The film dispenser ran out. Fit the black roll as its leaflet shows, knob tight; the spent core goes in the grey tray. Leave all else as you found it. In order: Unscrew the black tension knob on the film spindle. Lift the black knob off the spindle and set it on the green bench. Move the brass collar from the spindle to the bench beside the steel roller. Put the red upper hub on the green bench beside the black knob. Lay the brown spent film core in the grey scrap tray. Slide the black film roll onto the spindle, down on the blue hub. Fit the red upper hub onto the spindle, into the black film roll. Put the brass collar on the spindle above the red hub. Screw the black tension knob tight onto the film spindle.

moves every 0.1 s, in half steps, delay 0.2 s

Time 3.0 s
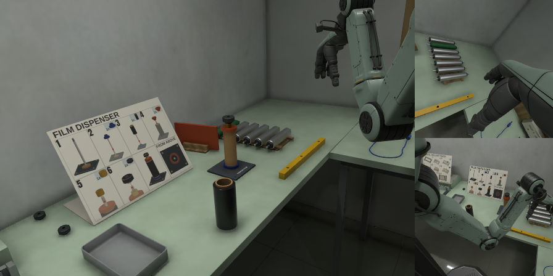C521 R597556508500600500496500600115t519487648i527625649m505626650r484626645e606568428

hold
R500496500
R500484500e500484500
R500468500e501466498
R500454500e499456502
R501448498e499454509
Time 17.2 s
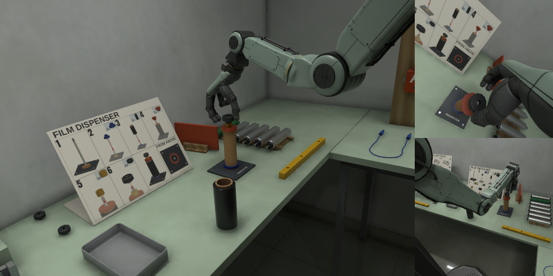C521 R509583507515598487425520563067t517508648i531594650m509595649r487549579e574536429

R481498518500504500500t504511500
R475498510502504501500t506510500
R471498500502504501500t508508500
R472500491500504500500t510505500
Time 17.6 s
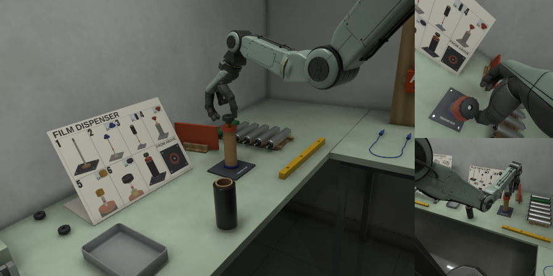C521 R507583512515598486427521565061t511515648i531594650m509595649r487549579e572532433

R475500483500506500500t512502501
R480502475t513497502
R488502471500504500500t512492502
R498504470500506500500t508488502
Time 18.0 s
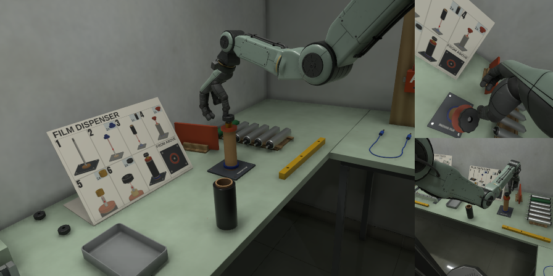C521 R502582512515598486429520567048t514528647i531594650m509595649r487549579e569530434

R509504472502506501500t504486501
R515502477502504501500t499485501
R521502483500504500500t496487500
R524500492t494489500
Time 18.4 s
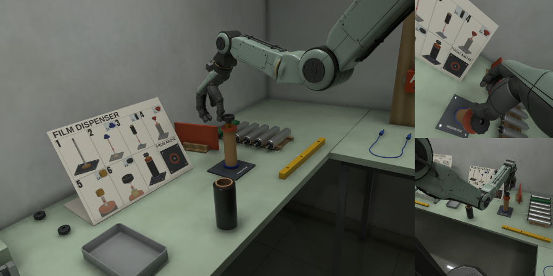C521 R500582507514598486431520569050t527525648i531594650m509595649r487549579e569533430

R527500499500504500500t493493500
R524500504500504500500t492497500
R522500507t490501500
R515498510500502500500t491504500
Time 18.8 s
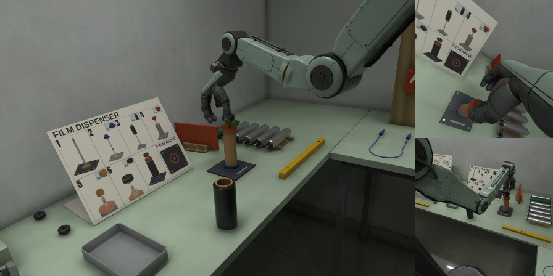C521 R504582504514598486433520572065t527510649i531594650m509595649r487549579e572537427

R509498508500504500500t491506499
Rt493508499
R501498506t495509499
Rt498511500
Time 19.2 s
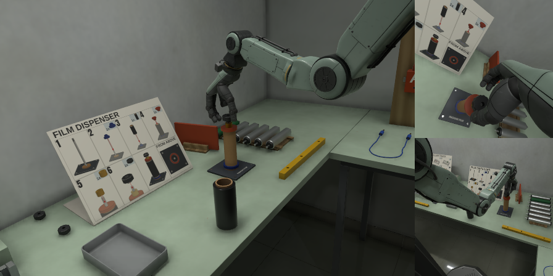C521 R508582505513598485435520573068t520508649i531594650m509595649r487549579e573537426

Rt499512500
Rt500513500
Rt501513499
R501498510t501514499
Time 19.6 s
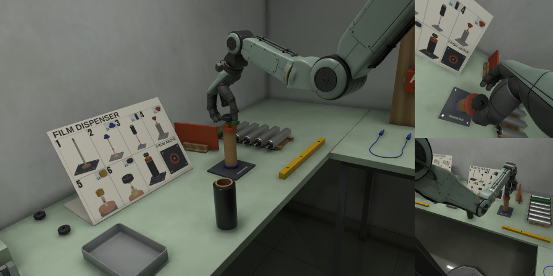C521 R508582505514598485436520574066t516510648i531594650m509595649r487549579e574538426

R503498517499502502500t502515499
R503498524t501515499
R500498529502502501500t502516499
R493498532t503517499
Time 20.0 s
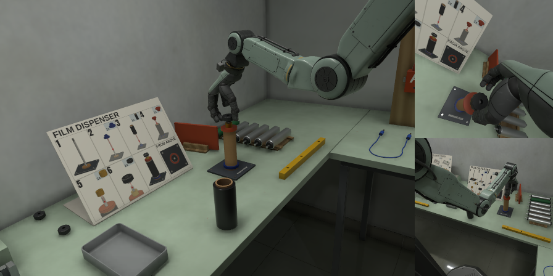C521 R510582505513598484436520574064t517512648i531594650m509595649r487549579e574537427

R487498527500502500500t506516499
R481498518t508513499
R476498511502502501500t509508500
R475500505502504501500t506500501
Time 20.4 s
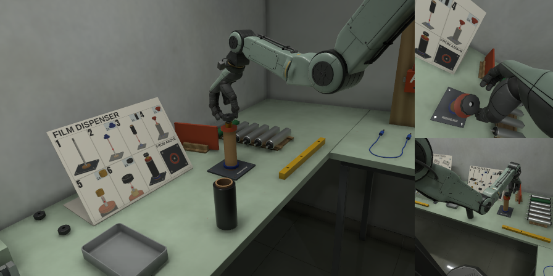C521 R510582511513598485437520575056t514519648i531594650m509595649r487549579e573535431

R472498498t507497501
R475500491500504500500t507493501
R477500485t508490501
R481500478t506487502
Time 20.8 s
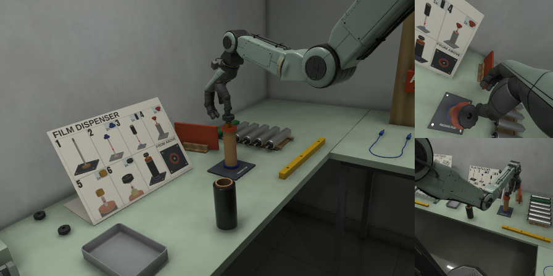C521 R505582514512598484438520576046t517530647i531594650m509595649r487549579e570532433

R489502473500502500500t504485502
R500502474500504500500t500485501
R509502475t496485500
R513500480502502501500t494489500
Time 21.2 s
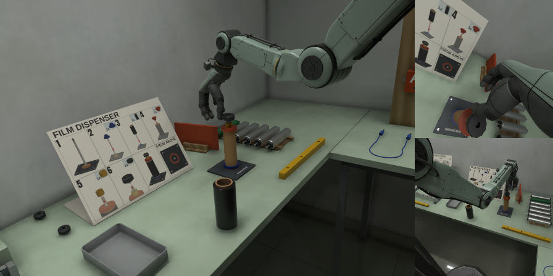C521 R501582511512598484439520577049t526527648i531594650m509595649r487549579e568532432

R519500486t493493500
R523500491500502500500t491498500
R522498496t491502499
R524500504t493505499
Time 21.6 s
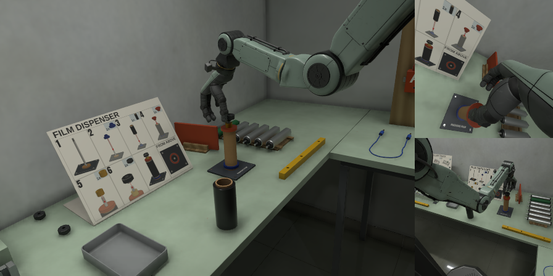C521 R503582505512598484441520578067t525509649i531594650m509595649r487549579e570536427

R524498507502500501500t495507499
R524494497508502506500t496509500
R521490483516502513500t498510500
R518488476521502516500t500509500
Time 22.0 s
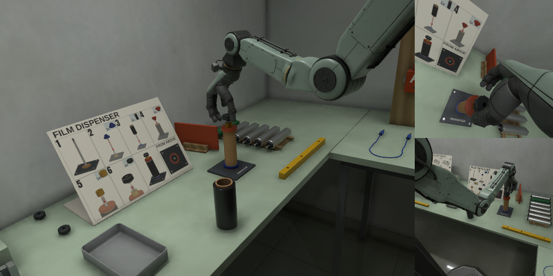C521 R508582505511598485442519579068t517508648i531594650m509595649r487549579e574538425

R514490478520502513500t503504500
R509494487512502508500t504501500
Rt503499500
hold
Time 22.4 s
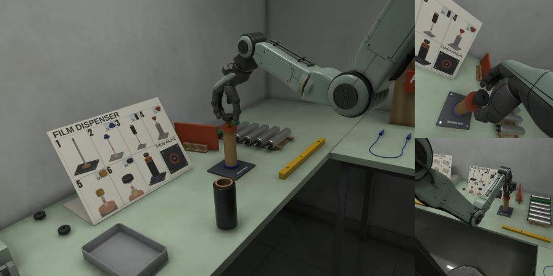C521 R511580502502600497442504581057t516518648i531594650m509595649r487549579e582546414

hold
Rt500501500i500497499m500499500
Rt500505500i500494499m500495500
Rt500508501i500491500m500492501
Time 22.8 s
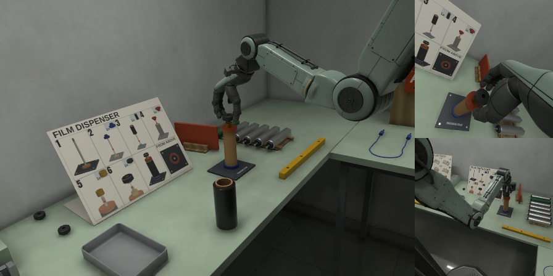C521 R512580501500600500443500582058t519518648i531594650m509595649r487549579e583547413

Rt500511500i500490500m500490500
Rt500510500i500489500m500489500
Rt500510500i500489500m500489500
Rt500499500i500499500m500493500
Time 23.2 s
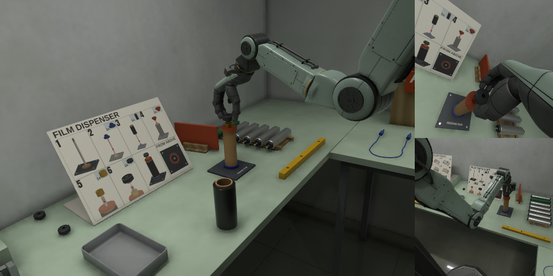C521 R512580501500600500443500582041t519526649i531585650m509587650r487549579e583547413

Rt501511497i499496498m499497498r500500499
Rt503523493i498490496m499492495r500500496
Rt503532490i498485496m499487494
R500500500500498500500t502523494i498488497m500490496r500500496
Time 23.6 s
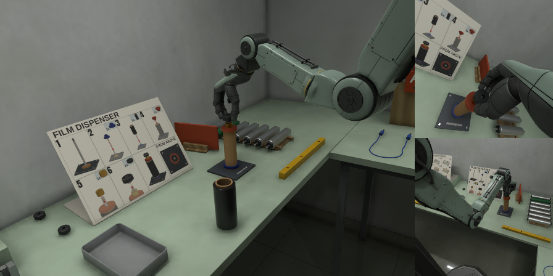C521 R512580501500600500443500582035t519528649i531582650m508581651r487549579e583547413

R500498500500490500500t501519495i498489497m500491497r500500497
R500496500500480500500r500500497
R502496501500472500500i499489497r500501497
R502496501500468500500t502521494r500501497
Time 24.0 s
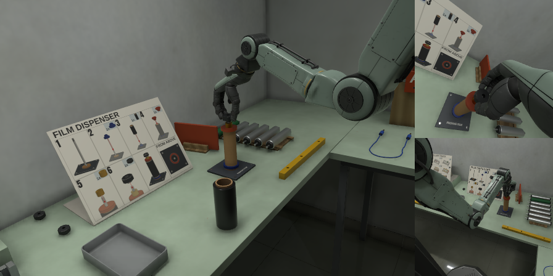C521 R512580501500600500440500580033t520530648i531582650m508582649r487549574e583547413

R500496500499470502500t502524493i498487497m500489496r500501497
R501496498499476502500t502527492i498485496m500487495r500501497
R500496500500488500500t503529491
R500498500m499487495r500501498
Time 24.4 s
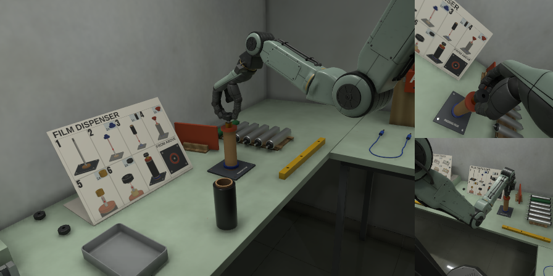C521 R512579501500600500423500564033t519530648i531582650m508582649r487550570e584546416

Rr500501499
hold
R500496500
R500484500
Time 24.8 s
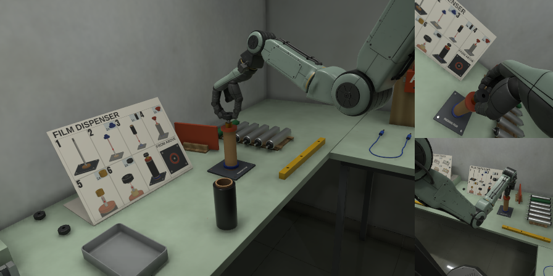C521 R512579501500600500420500560032t519530648i531582650m508582649r486551568e584545417

R500472500500498500500
R497468493500496500500
R493472486500492500500
R487482477500488500500
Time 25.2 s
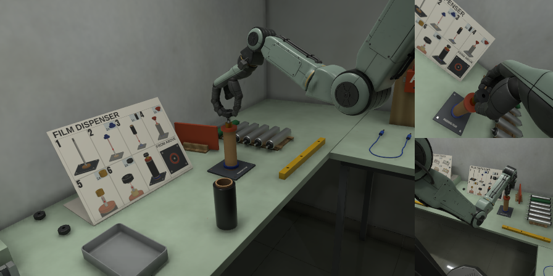C521 R512576501500600500420500560032t519530648i531582650m508582649r486551567e583545418

R482494469500486500500
R480512458498486499500
R475530450498488499500
R474550445499492502500
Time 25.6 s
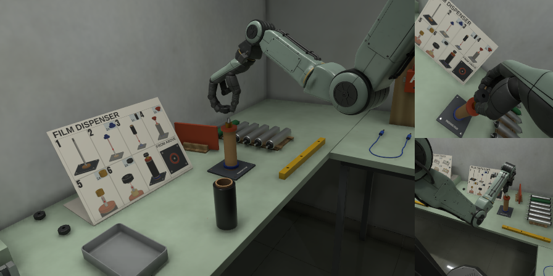C521 R509571496500600501415500553032t519530648i531582650m508582649r486551567e582545417

R475566443499496502500
R480576446500496500500
R485582454
R491588463500498500500
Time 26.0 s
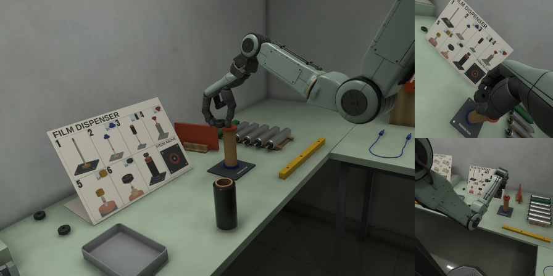C521 R503582484500600500412500547032t519531648i531582650m508582649r486551567e584548410

R495590471499496502500
R497592479
R498594484502498501500
R499588490
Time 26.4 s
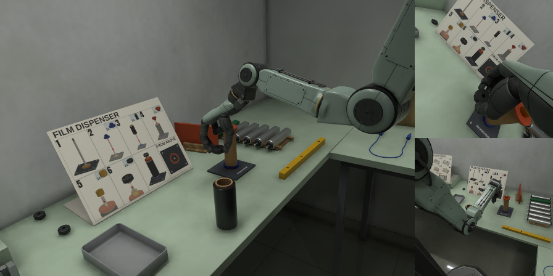C521 R501599476501600500411501545032t519531648i531582650m508582649r486551567e587551403

R499576497
R500556500t502528491i497484495m500487495
R500536500
R500522500
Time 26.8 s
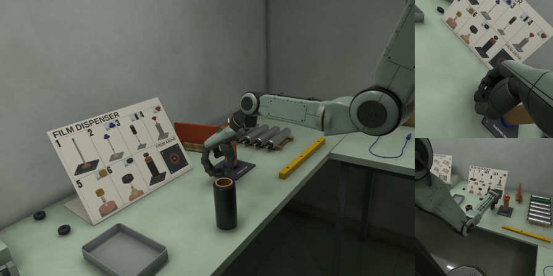C521 R500621473500600500410500544032t519531648i531582650m508582649r486551567e587551402

R500514500
R502508501
hold
hold
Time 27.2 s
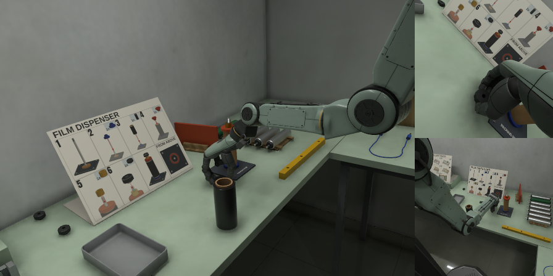C521 R500627473500600500410500544032t519530648i530581650m508582649r486551567e587551403

R500500500500502500500t502521494i499488497m500490497
Rt500507498i500496499m500497499
Rt500499500i500501500m500501500
hold
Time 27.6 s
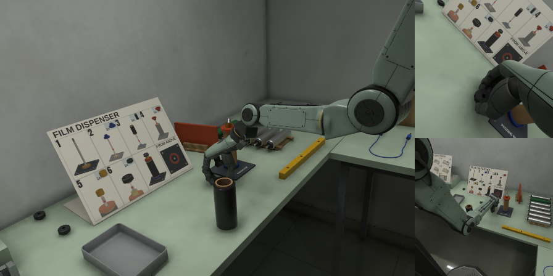C521 R500627473500600500410500544032t519530648i531581650m508582649r486551567e587551403

Ri499501500m500501500
Rt501500500i499501500m500501500
R500498500t500498500i500503500m500503500
R500494500t500495500i500506500m500506500r500499503
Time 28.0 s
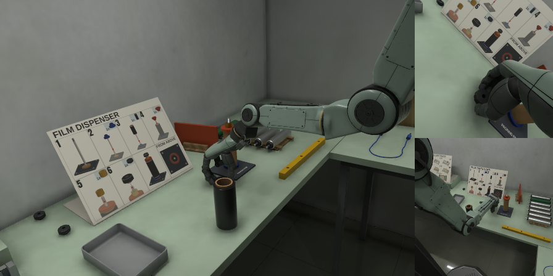C521 R500627473500600500410500545037t519528648i531583650m508583650r486551567e587551403

R501476498r500498507
R501456498500502500500i500502500m500502500r500497508
R501436506t501500500r500498507
R505422511500504500500r500500505
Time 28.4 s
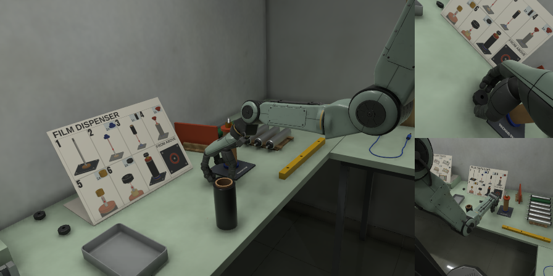C521 R501623473500600500411500545047t519523648i530589650m508589650r487549572e587551402

R507410514500506500500
R509402518498508499500r500500502
R511400524498508499500
R512402529498508499500
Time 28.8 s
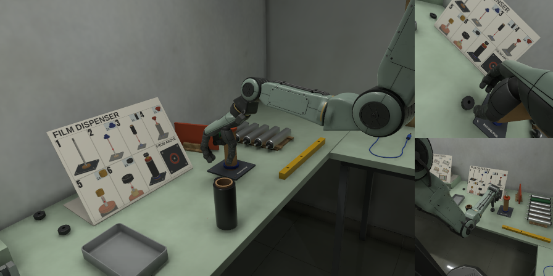C521 R502605475499600501412499548046t519524648i530589650m508589650r487549579e589552401

R517408540
R522414550500504500500
R524426561
R525442567499502497500
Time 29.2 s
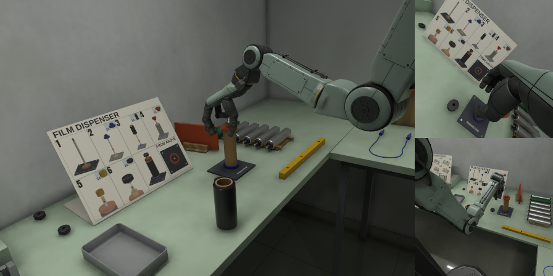C521 R505584483499600500415499552046t520524648i530588650m508589650r487548579e587550405

R521466562499506497500
R516488552500510500500
R512512537500510500500
R508526524500508500500
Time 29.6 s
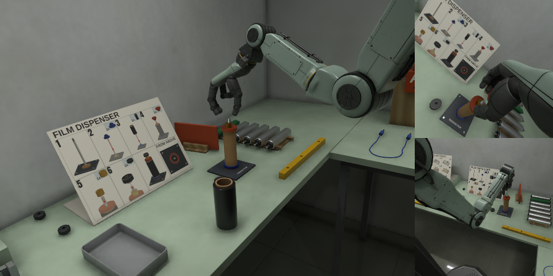C521 R510573496500600500417500556046t520524648i530588650m508589650r487548579e583546416

R504542512
R501548503
R500542500
R500528500
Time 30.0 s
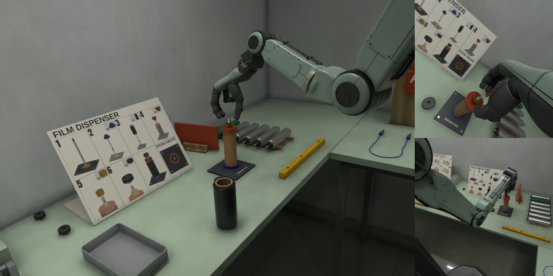C521 R512581501500600499420501560046t520524648i530588650m508589650r487548579e584545418

R501514498
hold
R500500500
hold
